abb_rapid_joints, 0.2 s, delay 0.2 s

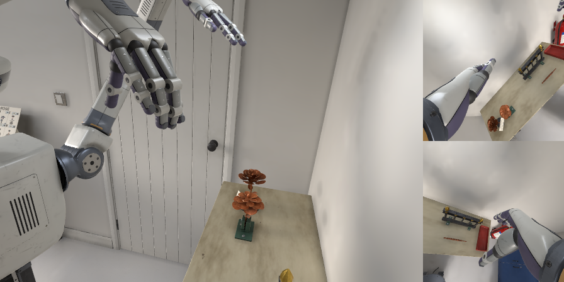R joints 149 -5 -98 48 -67 98 -128, 484 76 1526, 0 0 -100, 100 0 0, 96, tips 15 -12 123, 21 106 124, 4 106 125, -13 107 122, -28 104 102. L joints 5 137 39 62 126 -104 5, 360 420 1587, 0 0 -100, -100 0 0, 29, tips 60 -102 74, 26 -139 102, 4 -152 103, -17 -140 104, -39 -119 90. Torso joints 766. Base. Camera 736 -167 1620, -46 80 -38, 86 51 4
T_ROB_R: MoveAbsJ [149.3,-4.6,-97.8,47.7,-67.1,98.0,-127.6], vmax, fine, tool0;
T_ROB_R: g_MoveTo 96.0;
T_ROB_R: Set_thumb [14.9,-12.0,123.1];
T_ROB_R: Set_index [21.1,105.7,124.2];
T_ROB_R: Set_middle [3.9,106.3,125.3];
T_ROB_R: Set_ring [-12.6,106.7,121.6];
T_ROB_R: Set_little [-28.2,104.4,102.2];
T_ROB_L: MoveAbsJ [4.9,137.4,38.7,61.6,126.5,-104.3,5.0], vmax, fine, tool0;
T_ROB_L: g_MoveTo 28.8;
T_ROB_L: Set_thumb [60.4,-101.9,74.4];
T_ROB_L: Set_index [26.4,-139.4,102.0];
T_ROB_L: Set_middle [3.8,-151.9,103.5];
T_ROB_L: Set_ring [-16.6,-139.6,103.5];
T_ROB_L: Set_little [-38.7,-119.4,89.8];
Set_torso [765.8];
Set_base [0.0,0.0,0.0];

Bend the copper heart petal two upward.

T_ROB_L: g_MoveTo 0.0;
T_ROB_L: Set_thumb [34.8,-57.3,87.4];
T_ROB_L: Set_index [16.9,-53.8,126.8];
T_ROB_L: Set_middle [5.8,-44.1,81.3];
T_ROB_L: Set_ring [-10.1,-39.9,82.6];
T_ROB_L: Set_little [-24.6,-42.6,85.5];
Set_base [-0.1,-0.1,0.0];
